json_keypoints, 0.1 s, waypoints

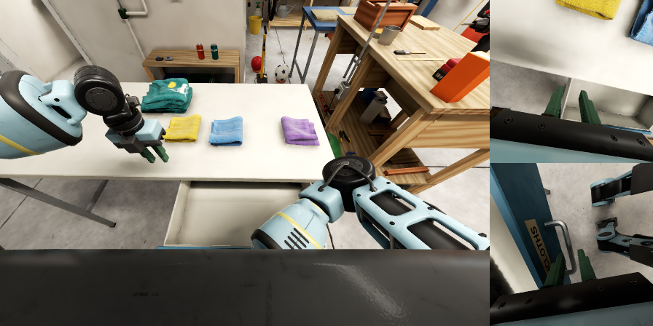R 193 2 756, 18 0 -98, -98 0 -18, 25. L 469 252 924, 0 -8 -100, 1 -100 8, 30. Base. Head 0 55. Camera 185 0 1303, 57 0 -82, 0 -100 0
{"right": {"points": [171.2, 2.2, 873.7, 215.3, 2.1, 759.8, 171.4, 2.2, 751.6]}, "left": {"points": [469.0, 262.0, 1043.8, 469.4, 227.1, 926.3, 468.8, 277.2, 922.2]}, "base": [0.0, 0.0, 0.000], "head": [0.000, 0.959]}

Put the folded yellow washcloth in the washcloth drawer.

{"right": {"points": [200.2, -17.5, 915.5, 217.2, -17.9, 794.4, 169.6, -17.8, 797.1]}, "left": {"points": [468.9, 262.1, 1042.8, 469.7, 226.5, 925.5, 469.1, 276.6, 921.1]}, "base": [-0.3, 0.1, 0.000], "head": [0.000, 0.949]}
